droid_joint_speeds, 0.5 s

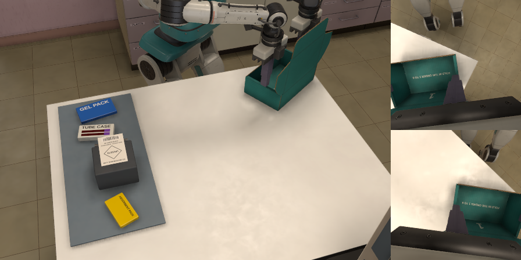R joints 111 29 -111 83 110 -82 50, 521 -159 88, 0 0 -100, 0 100 0, 0. L joints 107 14 -105 75 108 -84 57, 520 56 88, 0 0 -100, 0 100 0, 0. Torso joints 313. Base. Camera 1091 -1145 1030, -46 51 -73, 74 67 0

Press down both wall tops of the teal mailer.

[-0.05, -0.01, -0.01, -0.02, -0.03, 0.03, -0.01, 0.99, -0.05, -0.01, -0.01, -0.01, -0.03, 0.03, -0.01, 1.00, -0.002, 0.000, 0.000, 0.000]
